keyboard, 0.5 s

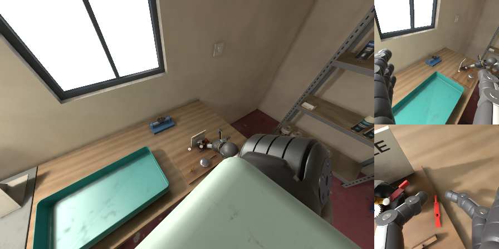R 173 654 446, -7 73 67, 99 -5 15, 25, tips 0 -22 145, 23 96 135, 0 21 146, -23 95 136. L -444 212 -15, 33 16 93, 94 -5 -33, 126, tips 0 76 145, 23 -74 147, 0 -74 147, -23 -74 147. Base. Head -42 47. Camera 710, 0 73 68, 100 0 0

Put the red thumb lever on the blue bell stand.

R> a1 f18 e2 l1 x2 thumb 0 3 0 index 0 2 -1 middle 0 -3 0 ring 0 -1 0
